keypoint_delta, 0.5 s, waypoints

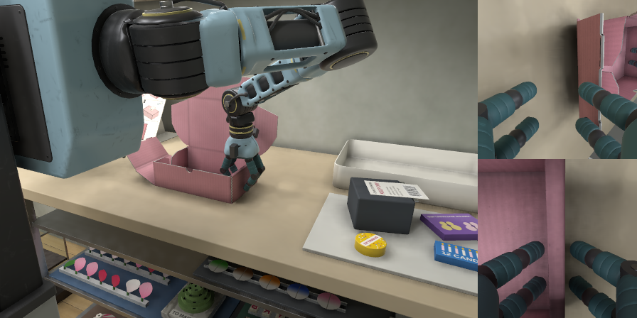R 14 339 795, 4 99 10, 89 0 -45, 22, tips 19 -19 131, 19 19 131, -19 19 131, -19 -19 131. L -341 300 976, 68 69 -26, 58 -72 -38, 36, tips 19 26 131, 19 -26 131, -19 -25 131, -19 26 131. Base. Camera 1223, 0 33 95, 100 -1 0

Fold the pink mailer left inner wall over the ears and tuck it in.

R500500501507500495491500503t500505500i500496500m500496500r500504500 L511501496509482493510494495t500501500i500500500m500501500r500500500 B500500500
